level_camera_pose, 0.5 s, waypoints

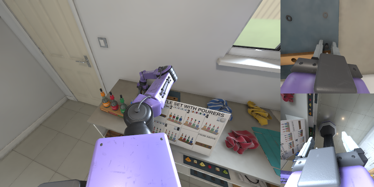R 438 270 -116, 0 100 0, 9 0 -100, 94. L 10 677 645, -11 98 -17, -84 0 54, 30. Base. Head 85 46. Camera 703, 0 72 70, 100 0 0
R609567221500600500509500400094 L502669411489598483416500554030 B500500500 E500500

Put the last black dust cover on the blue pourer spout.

R610567221 L502669411489598483416500554000 E499500
